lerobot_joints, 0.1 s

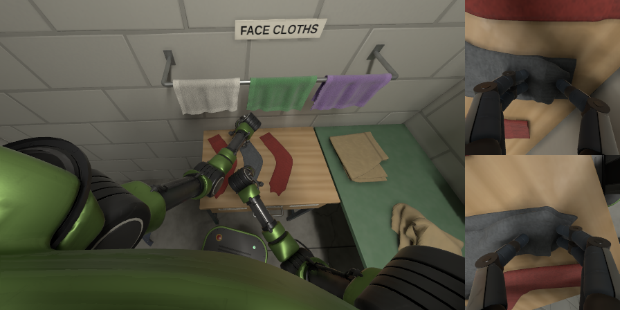R joints -47 -3 105 -35 -81 -120, 398 25 823, 0 0 -100, -97 24 0, 44, tips 0 -31 145, 12 30 147, -12 30 146. L joints -17 29 61 -35 -71 -116, 669 103 822, -1 0 -100, 75 66 -1, 44, tips 0 31 145, 12 -30 146, -12 -30 146. Torso joints 648. Base. Head 14 60. Camera 98 16 1637, 48 12 -87, 24 -97 0
{"right_j1.pos": -46.8, "right_j2.pos": -3.1, "right_j3.pos": 104.8, "right_j4.pos": -34.7, "right_j5.pos": -80.9, "right_j6.pos": -120.4, "right_grip.pos": 35, "right_thumb_x.pos": 0.0, "right_thumb_y.pos": -31.2, "right_thumb_z.pos": 145.4, "right_index_x.pos": 11.5, "right_index_y.pos": 29.9, "right_index_z.pos": 146.6, "right_middle_x.pos": -11.5, "right_middle_y.pos": 30.2, "right_middle_z.pos": 146.3, "left_j1.pos": -17.0, "left_j2.pos": 29.4, "left_j3.pos": 61.0, "left_j4.pos": -35.2, "left_j5.pos": -70.7, "left_j6.pos": -115.7, "left_grip.pos": 35, "left_thumb_x.pos": 0.0, "left_thumb_y.pos": 30.8, "left_thumb_z.pos": 145.1, "left_index_x.pos": 11.5, "left_index_y.pos": -30.1, "left_index_z.pos": 146.5, "left_middle_x.pos": -11.5, "left_middle_y.pos": -29.8, "left_middle_z.pos": 146.2, "t1.pos": 648.4, "forward.pos": 0.0, "left.pos": 0.0, "turn_left.pos": 0.0, "pan.pos": 13.9, "tilt.pos": 60.0}

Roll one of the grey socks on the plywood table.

{"right_j1.pos": -46.8, "right_j2.pos": -3.1, "right_j3.pos": 105.2, "right_j4.pos": -34.6, "right_j5.pos": -81.2, "right_j6.pos": -120.7, "right_grip.pos": 35, "right_thumb_x.pos": 0.0, "right_thumb_y.pos": -31.6, "right_thumb_z.pos": 145.3, "right_index_x.pos": 11.5, "right_index_y.pos": 30.2, "right_index_z.pos": 146.6, "right_middle_x.pos": -11.5, "right_middle_y.pos": 30.5, "right_middle_z.pos": 146.4, "left_j1.pos": -17.3, "left_j2.pos": 28.4, "left_j3.pos": 62.8, "left_j4.pos": -36.1, "left_j5.pos": -70.6, "left_j6.pos": -115.2, "left_grip.pos": 35, "left_thumb_x.pos": 0.0, "left_thumb_y.pos": 31.5, "left_thumb_z.pos": 145.4, "left_index_x.pos": 11.5, "left_index_y.pos": -30.4, "left_index_z.pos": 147.1, "left_middle_x.pos": -11.5, "left_middle_y.pos": -29.8, "left_middle_z.pos": 146.1, "t1.pos": 648.4, "forward.pos": 0.0, "left.pos": -0.2, "turn_left.pos": 0.0, "pan.pos": 14.0, "tilt.pos": 60.0}
